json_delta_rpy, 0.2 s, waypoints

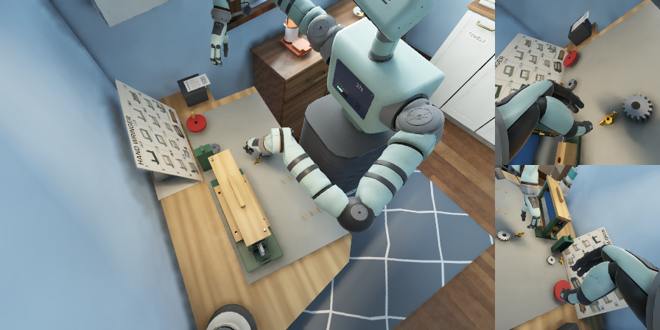R 451 -308 315, 0 0 -100, 77 64 0, 35, tips 13 15 104, 18 63 106, 3 63 105. L 465 -14 102, 0 0 -100, -57 82 0, 25, tips 13 -21 104, 18 -58 105, 4 -59 105. Base. Camera 642 394 875, -14 -43 -89, -91 42 -6

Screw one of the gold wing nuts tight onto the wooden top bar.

{"right": {"position": {"x": 0.3, "y": 1.0, "z": -0.1}, "rotation": {"roll": 0.2, "pitch": -0.1, "yaw": 0.5}, "grip": 0.45, "thumb": {"thumb_x": 0.1, "thumb_y": 0.1, "thumb_z": 0.0}, "index": {"index_x": 0.0, "index_y": 0.3, "index_z": 0.0}, "middle": {"middle_x": 0.0, "middle_y": 0.1, "middle_z": 0.0}}, "left": {"position": {"x": -10.5, "y": -10.7, "z": -50.7}, "rotation": {"roll": -0.2, "pitch": -0.1, "yaw": -4.2}, "grip": 0.33, "thumb": {"thumb_x": 0.1, "thumb_y": 1.1, "thumb_z": 0.1}, "index": {"index_x": 0.0, "index_y": -0.6, "index_z": 0.0}, "middle": {"middle_x": 0.0, "middle_y": 0.1, "middle_z": 0.0}}, "base": {"forward": 0.1, "left": -0.3, "turn_left": -0.1}}
